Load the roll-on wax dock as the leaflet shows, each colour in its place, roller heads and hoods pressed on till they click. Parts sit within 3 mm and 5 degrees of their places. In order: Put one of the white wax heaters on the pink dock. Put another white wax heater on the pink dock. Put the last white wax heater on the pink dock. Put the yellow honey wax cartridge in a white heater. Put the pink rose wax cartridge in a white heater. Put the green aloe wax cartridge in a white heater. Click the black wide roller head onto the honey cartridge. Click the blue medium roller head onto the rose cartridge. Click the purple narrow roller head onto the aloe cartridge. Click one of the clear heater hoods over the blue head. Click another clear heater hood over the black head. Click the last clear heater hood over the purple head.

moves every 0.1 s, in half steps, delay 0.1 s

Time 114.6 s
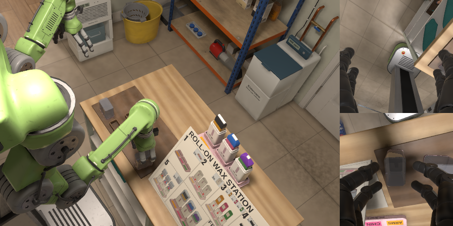C555 R496759383500600500460500592051t518467647i518533647m482533647r482467647e443721333 L420736491500600500590500457126t518574647i518426647m482426647r482574647e389700425

hold
hold
R501500497
hold
hold
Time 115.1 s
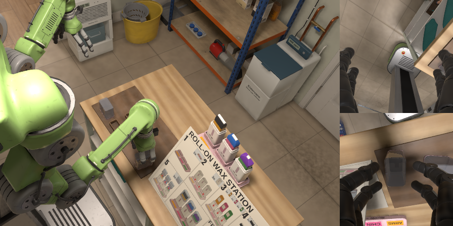C555 R496759382500600500460500592051t518467647i518533647m482533647r482467647e443721333 L420736490500600500590500457126t518574647i518426647m482426647r482574647e389700425

hold
R501510497
R501524497
R501536497
R499542498
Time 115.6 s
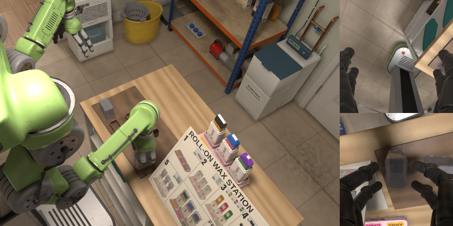C555 R497762382500600500460500592051t518467647i518533647m482533647r482467647e442722332 L420736490500600500590500457126t518574647i518426647m482426647r482574647e389700425

R499536498
R499526498
R499512498
R499504498
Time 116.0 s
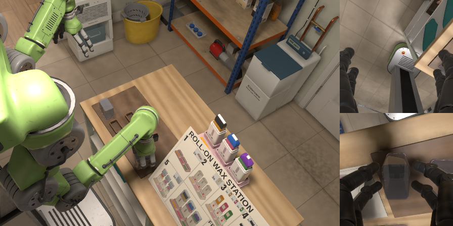C555 R497769382500600500460500592051t518467647i518533647m482533647r482467647e442725332 L420736491500600500590500457126t518574647i518426647m482426647r482574647e389700425

hold
hold
Rt500506500i500494500m500494500r500506500
Rt500511500i500488500m500489500r500511500
Rt500512500i500488500m500488500r500512500
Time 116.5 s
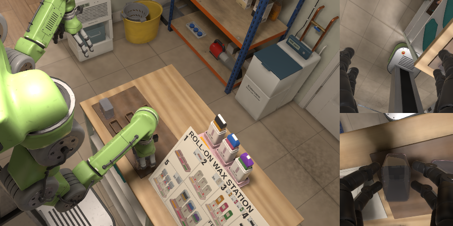C555 R497770382500600500460500592046t518469647i518531647m482531647r482469647e442725332 L420736490500600500590500457126t518574647i518426647m482426647r482574647e389700425

Rt500508498i500487496m500488497r500512497
Rt500520492i500470487m500471488r500529488
Rt500531484i500455474m500456475r500544475
R500490500500498500500t500533483i500454473m500454473r500546473
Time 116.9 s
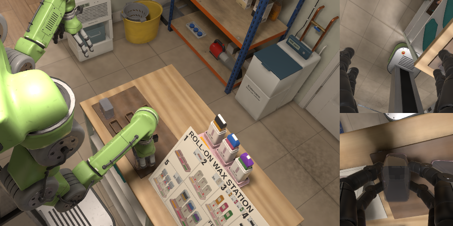C555 R497770382500600500460500592034t518475646i518525646m482525646r482475646e441725332 L420736490500600500590500457126t518574647i518426647m482426647r482574647e389700425

R501472502i500455474m500455474r500545474
R506452513500494500500t500532484
R515436531500488500500r500544475
R530430552500482500500
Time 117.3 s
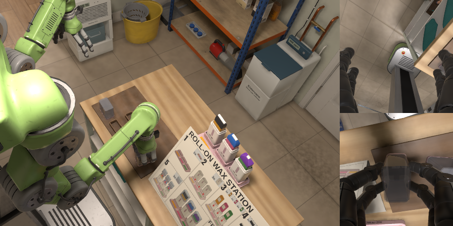C555 R498763384500600500457500590033t518476646i518525646m482525646r482476646e443723333 L420736490500600500590500457126t518574647i518426647m482426647r482574647e389700425

R541430569500474500500
R552436579500466500500
R558442581500462500500
R562450576500462500500
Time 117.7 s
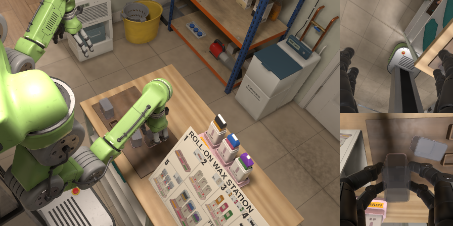C555 R507750399500600499440500580033t518476646i518525646m482525646r482476646e455715345 L420736491500600500590500457126t518574647i518426647m482426647r482574647e389700425

R562456569502460499500
R564460558502460499500
R568462549502458499500
R568464539502458499500
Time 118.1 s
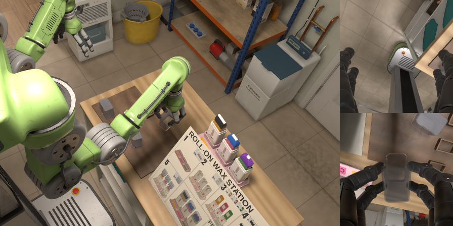C555 R520741413499600499420500560033t518476646i518525646m482525646r482476646e468705359 L420736491500600500590500457126t518574647i518426647m482426647r482574647e389700425

R569468529504460499500
R571466518503460498500
R572466508502460499500
R573466498502460499500
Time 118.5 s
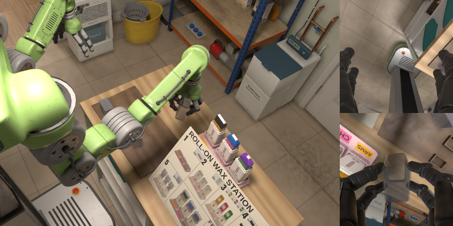C555 R534734419499600499406500534033t518476646i518525646m482525646r482476646e480696368 L420736491500600500590500457126t518574647i518426647m482426647r482574647e389700425

R573468488502460499500
R576466477502458499500
R576466467501458497500
R575468458501460497500
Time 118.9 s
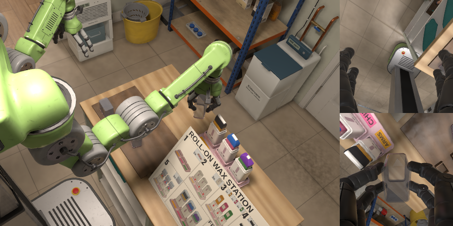C555 R550727417499600499400499506033t518476646i518525646m482525646r482476646e490686371 L420736491500600500590500457126t518574647i518426647m482426647r482574647e389700425

R574468449502460499500
R576470438502460499500
R578476430502460499500
R575486425501462497500
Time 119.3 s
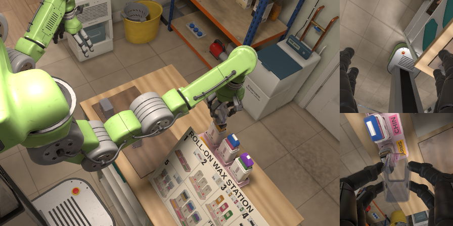C555 R566721406499600500403499477033t518476646i518525646m482525646r482476646e500678369 L420736491500600500590500457126t518574647i518426647m482426647r482574647e389700425

R569498423501466497500e540464469 Le501502502
R552510437501474497500
R530520459502484499500
R511522481
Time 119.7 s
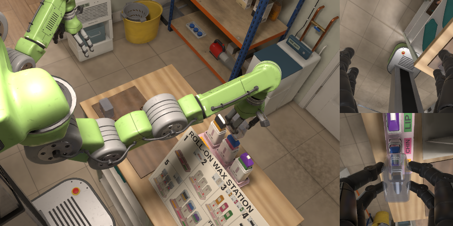C555 R579722393499600500410499456033t518476646i518525646m482525646r482476646e509671363 L420736490500600500590500457126t518574647i518426647m482426647r482574647e389700425

R501510494499498498500
hold
hold
hold
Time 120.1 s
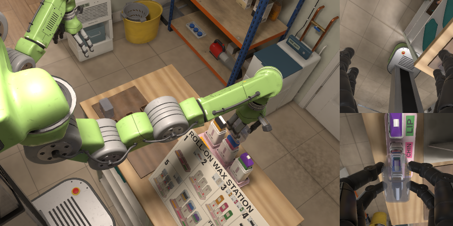C555 R580724391499600500411499454033t518476646i518525646m482525646r482476646e510672362 L420736490500600500590500457126t518574647i518426647m482426647r482574647e389700425

hold
R496510498502500499500
R494520499502498499500
R494528499
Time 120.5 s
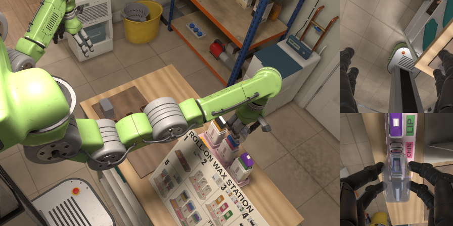C555 R580726391500600500411500454033t518476646i518525646m482525646r482476646e509673362 L420736490500600500590500457126t518574647i518426647m482426647r482574647e389700425

R497530499
R497544499
R499554498
R497560499
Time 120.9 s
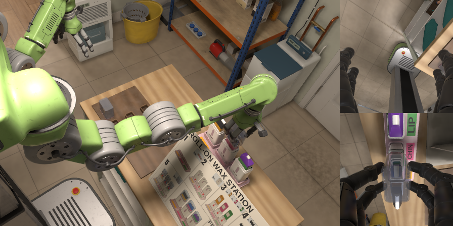C555 R580734391500600500411500454033t518476646i518525646m482525646r482476646e509677362 L420736490500600500590500457126t518574647i518426647m482426647r482574647e389700425

R497558499
R496548498
R496536498
R495536496
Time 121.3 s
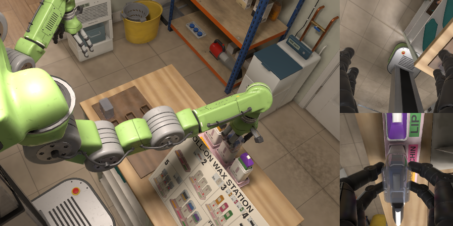C555 R580742391501600501411501454033t518476645i518525646m482525646r482476645e509682362 L420736490500600500590500457126t518574647i518426647m482426647r482574647e389700425

R497532499
R499518498
R497504499
R497502499
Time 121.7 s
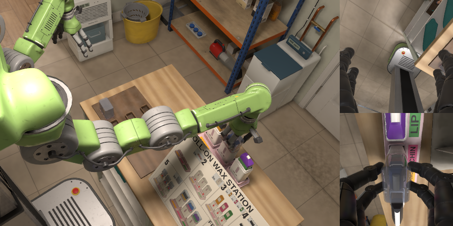C555 R580743391501600500411501454033t518476645i518525646m482524645r482476645e509683362 L419736490500600500590500457126t518574647i518426647m482426647r482574647e389700425

R496502498
hold
hold
hold
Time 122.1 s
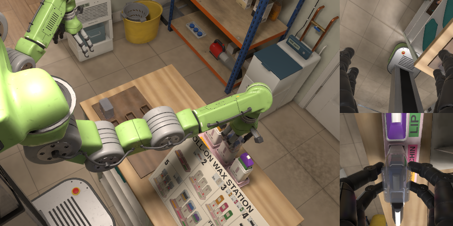C555 R580742391500600500411500454033t518476645i518525646m482524645r482476645e508683362 L420736490500600500590500457126t518574647i518426647m482426647r482574647e389700425

hold
Rt500520492i500470488m500471488r500529488
Rt500504499i500494499m500494499r500506499
Rt500499500i500501500m500500501r500499500
Rt500499500i500501500m500501500r500499500
Rt500498500i500501500m500501500r500499500
Rt500498500i500501500m500501500r500499500
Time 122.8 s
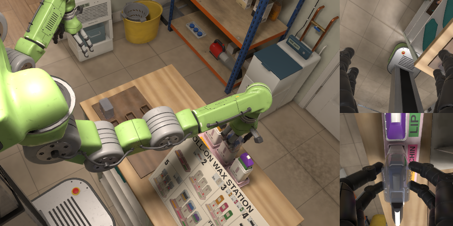C555 R580742391500600500411500454038t518474646i518527646m482527646r482473646e508683361 L420736490500600500590500457126t518574647i518426647m482426647r482574647e389700425

Rt500495500i500505500m500505500r500495500
Ri500506500m500506500r500494500
Rt500497500i500504500m500505500
Rt500499501r500498501
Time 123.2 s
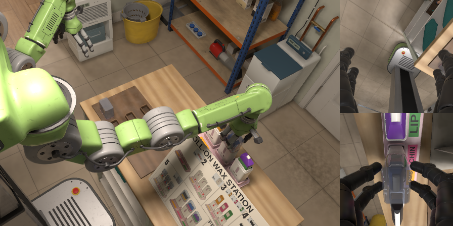C555 R580743391500600500411500454046t518469646i518531646m482531646r482470646e508683361 L420736490500600500590500457126t518574647i518426647m482426647r482574647e389700425

R497490499t500499501
R497476499
R497458499
R497444499
